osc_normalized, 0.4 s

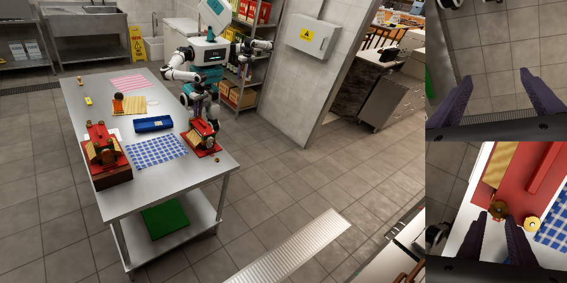R 547 -374 156, 1 -1 -100, 29 -96 1, 31. L 371 125 266, 0 0 -100, -1 100 0, 80. Base. Camera 1657 -1066 1005, -62 47 -63, 54 84 10

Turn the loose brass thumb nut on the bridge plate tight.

[0.241, 0.039, -0.001, 0.000, 0.000, 0.000, 0.52, 0.000, 0.000, 0.000, 0.000, 0.000, 0.000, -0.25, 0.000, 0.000, 0.000]
